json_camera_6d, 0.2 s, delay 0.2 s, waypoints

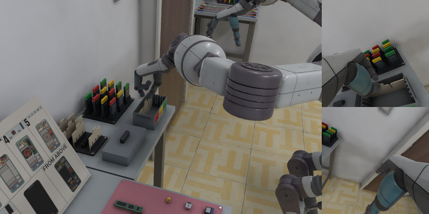R 279 -304 1442, -4 85 53, -83 -32 45, 119, tips 21 -14 152, 30 130 154, 6 130 155. L -59 -52 1267, -13 83 54, 98 19 -4, 0, tips 22 -44 153, 24 -72 155, 9 -52 88. Base. Camera 738, 4 -85 -53
{"right": {"position": [0.279, -0.304, 1.442], "rotation": [-0.553, 0.425, -0.716, -0.832, -0.318, 0.454], "gripper": 0.119, "thumb": [0.021, -0.014, 0.152], "index": [0.030, 0.130, 0.154], "middle": [0.006, 0.130, 0.155]}, "left": {"position": [-0.059, -0.052, 1.267], "rotation": [0.134, -0.521, 0.843, 0.982, 0.185, -0.041], "gripper": 0.000, "thumb": [0.022, -0.044, 0.153], "index": [0.024, -0.072, 0.155], "middle": [0.009, -0.052, 0.088]}, "base": [0.000, 0.000, 0.000]}

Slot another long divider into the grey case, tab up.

{"right": {"position": [0.279, -0.304, 1.442], "rotation": [-0.554, 0.425, -0.716, -0.832, -0.319, 0.454], "gripper": 0.119, "thumb": [0.021, -0.014, 0.152], "index": [0.030, 0.130, 0.154], "middle": [0.006, 0.130, 0.155]}, "left": {"position": [-0.118, -0.058, 1.216], "rotation": [0.128, -0.522, 0.843, 0.982, 0.187, -0.033], "gripper": 0.002, "thumb": [0.022, -0.041, 0.153], "index": [0.024, -0.075, 0.155], "middle": [0.009, -0.053, 0.092]}, "base": [0.000, 0.000, 0.000]}
